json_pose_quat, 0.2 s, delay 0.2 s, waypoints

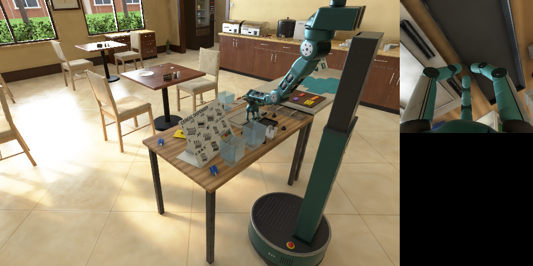R 456 -225 775, -17 1 -98, -42 91 8, 22, tips 0 -20 152, 17 10 153, -16 10 153. Base. Camera -229 1240 1613, 55 -66 -51, -78 -63 -2
{"arm": {"position": [0.456, -0.225, 0.775], "rotation": [0.085, 0.216, -0.972, -0.024], "gripper": 0.022, "thumb": [0.000, -0.020, 0.152], "index": [0.017, 0.010, 0.153], "middle": [-0.016, 0.010, 0.153]}, "base": [0.000, 0.000, 0.000]}

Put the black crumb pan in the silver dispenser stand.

{"arm": {"position": [0.456, -0.225, 0.759], "rotation": [0.084, 0.212, -0.973, -0.027], "gripper": 0.006, "thumb": [0.000, -0.011, 0.152], "index": [0.009, 0.005, 0.153], "middle": [-0.009, 0.005, 0.153]}}
